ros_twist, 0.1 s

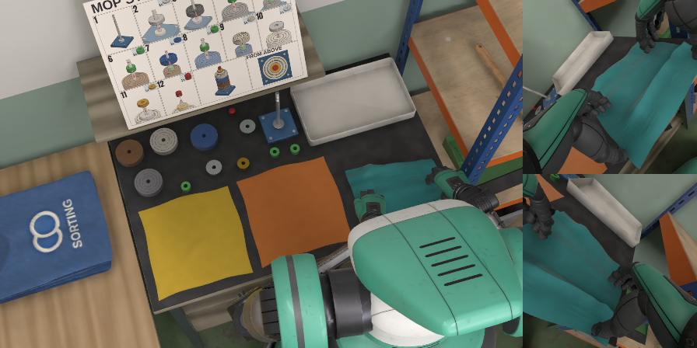R 368 -219 31, 3 0 -100, 98 20 3, 79, tips 15 -1 124, 21 94 126, 4 92 126, -13 94 122, -28 95 107. L 328 -42 30, 1 -1 -100, -98 17 -1, 77, tips 15 0 125, 21 -93 126, 4 -92 126, -13 -92 122, -27 -90 109. Base. Camera -261 254 1709, 41 -1 -91, -12 -99 -4

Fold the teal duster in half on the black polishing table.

right_twist: {linear: {x: 0.002, y: 0.001, z: 0.025}, angular: {x: 0.00, y: 0.00, z: 0.00}}
right_gripper: {position: 0.080}
right_thumb: {thumb_x: 0.000, thumb_y: 0.000, thumb_z: 0.000}
right_index: {index_x: 0.000, index_y: 0.000, index_z: 0.000}
right_middle: {middle_x: 0.000, middle_y: 0.000, middle_z: 0.000}
right_ring: {ring_x: 0.000, ring_y: 0.000, ring_z: 0.000}
right_little: {little_x: 0.000, little_y: 0.000, little_z: 0.000}
left_twist: {linear: {x: -0.001, y: -0.001, z: 0.030}, angular: {x: 0.00, y: -0.04, z: 0.00}}
left_gripper: {position: 0.079}
left_thumb: {thumb_x: 0.000, thumb_y: 0.000, thumb_z: 0.000}
left_index: {index_x: 0.000, index_y: 0.000, index_z: 0.000}
left_middle: {middle_x: 0.000, middle_y: 0.000, middle_z: 0.000}
left_ring: {ring_x: 0.000, ring_y: 0.000, ring_z: 0.000}
left_little: {little_x: 0.000, little_y: 0.000, little_z: 0.000}
cmd_vel: {linear: {x: 0.000, y: 0.000}, angular: {z: 0.00}}
